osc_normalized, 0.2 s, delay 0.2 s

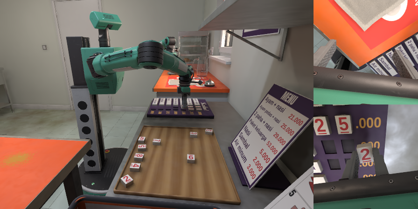R 566 -221 75, 0 -1 -100, 1 -100 1, 27. L 520 241 254, -1 0 -100, 56 -83 0, 110. Base. Camera 376 -1246 424, 2 95 -32, 100 -2 -2

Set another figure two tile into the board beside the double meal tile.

[0.014, 0.159, -0.031, 0.000, -0.001, -0.054, 1.00, 0.000, 0.003, -0.001, 0.000, 0.000, 0.000, -1.00, 0.000, 0.000, 0.000]
